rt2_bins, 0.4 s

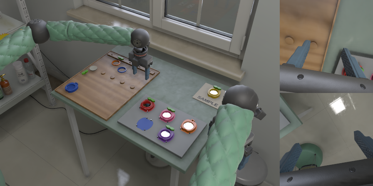R 774 -525 269, 0 0 -100, 0 -100 0, 110. L 911 121 88, 0 0 -100, 30 -95 0, 65. Camera 274 -820 995, 41 62 -67, 82 -57 -2

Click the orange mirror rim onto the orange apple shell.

0 128 128 128 128 128 128 0 128 207 128 128 128 128 104
